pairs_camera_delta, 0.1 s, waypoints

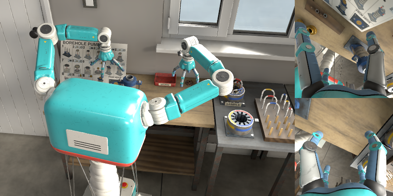R 207 -110 1699, -2 75 66, 93 26 -27, 123, tips 0 -69 122, 69 0 123, 0 68 123, -67 0 123. L -228 -165 1763, -1 77 64, 28 -61 74, 126, tips 0 73 123, 96 0 109, 0 -73 123, -96 0 109. Camera 1247, 2 -76 -65

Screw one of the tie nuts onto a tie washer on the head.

R: position x=+0 y=-1 z=+0 rotation rx=-0.6 ry=+0.0 rz=+0.0 grip=+1 thumb thumb_x=+0 thumb_y=+0 thumb_z=+0 index index_x=-1 index_y=+0 index_z=+0 middle middle_x=+0 middle_y=+0 middle_z=+0 ring ring_x=+0 ring_y=+0 ring_z=+0 | L: position x=-20 y=+16 z=+27 rotation rx=+0.1 ry=-5.7 rz=-4.8 grip=-15 thumb thumb_x=+0 thumb_y=-13 thumb_z=+0 index index_x=-1 index_y=+0 index_z=+0 middle middle_x=+0 middle_y=+12 middle_z=+0 ring ring_x=+0 ring_y=+0 ring_z=+0
